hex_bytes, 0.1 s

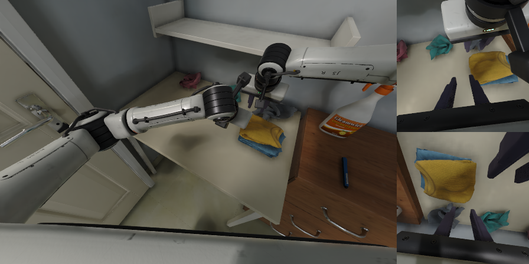R 248 375 436, 25 89 39, -85 0 53, 41. L 133 369 362, 35 74 57, 84 2 -54, 36. Base. Head 3 52. Camera 1308, 0 78 62, 100 0 0

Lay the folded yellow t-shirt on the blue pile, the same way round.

7F881381C8007E5800B3281F88C8428078307ECB73800800800800800
